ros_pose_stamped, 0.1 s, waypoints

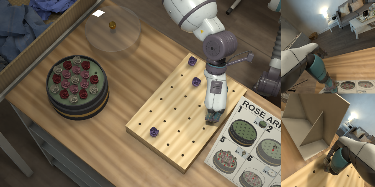R 569 -321 84, 1 0 -100, 99 11 1, 15, tips 21 32 153, 23 82 155, 8 54 93. L 831 -53 295, 0 0 -100, -100 0 0, 119, tips 21 13 152, 30 -130 154, 6 -130 154. Camera 1224 -335 1441, -43 -16 -89, -30 95 -3
right_pose: {position: {x: 0.5689, y: -0.3213, z: 0.0841}, orientation: {x: 0.665, y: 0.746, z: 0.005, w: 0.002}}
right_gripper: {position: 0.0151}
right_thumb: {thumb_x: 0.0213, thumb_y: 0.0325, thumb_z: 0.1531}
right_index: {index_x: 0.0231, index_y: 0.0816, index_z: 0.1550}
right_middle: {middle_x: 0.0083, middle_y: 0.0542, middle_z: 0.0928}
left_pose: {position: {x: 0.8306, y: -0.0532, z: 0.2953}, orientation: {x: 0.707, y: -0.707, z: 0.000, w: 0.000}}
left_gripper: {position: 0.1190}
left_thumb: {thumb_x: 0.0214, thumb_y: 0.0135, thumb_z: 0.1519}
left_index: {index_x: 0.0299, index_y: -0.1296, index_z: 0.1536}
left_middle: {middle_x: 0.0058, middle_y: -0.1301, middle_z: 0.1545}

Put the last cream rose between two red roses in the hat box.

right_pose: {position: {x: 0.5686, y: -0.3210, z: 0.0875}, orientation: {x: 0.665, y: 0.747, z: 0.005, w: 0.002}}
right_gripper: {position: 0.0001}
right_thumb: {thumb_x: 0.0223, thumb_y: 0.0415, thumb_z: 0.1513}
right_index: {index_x: 0.0252, index_y: 0.0676, index_z: 0.1520}
right_middle: {middle_x: 0.0083, middle_y: 0.0542, middle_z: 0.0872}
left_pose: {position: {x: 0.8306, y: -0.0530, z: 0.2952}, orientation: {x: 0.707, y: -0.707, z: 0.000, w: 0.000}}
